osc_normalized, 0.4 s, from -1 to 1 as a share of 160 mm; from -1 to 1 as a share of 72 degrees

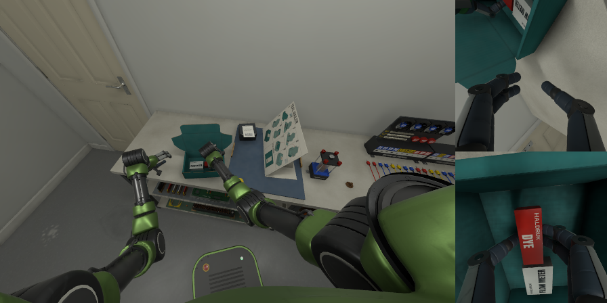R 657 -28 21, 0 0 -100, -99 14 0, 31, tips 0 -24 145, 12 23 146, -12 23 146. L 672 227 130, 61 -49 -63, -19 68 -71, 33, tips 0 26 146, 12 -25 147, -12 -25 146. Base. Head -12 52. Camera 108 -14 843, 60 -13 -79, -21 -98 0

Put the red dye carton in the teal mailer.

[-0.001, 0.002, 0.080, 0.000, 0.000, 0.000, 0.41, 0.000, -0.057, 0.009, 0.000, 0.054, 0.008, 0.000, 0.060, 0.011, 0.000, 0.000, 0.000, 0.000, 0.000, 0.000, 0.47, 0.000, 0.000, 0.000, 0.000, 0.000, 0.000, 0.000, 0.000, 0.000, 0.000, 0.000, 0.000, 0.000, 0.000]
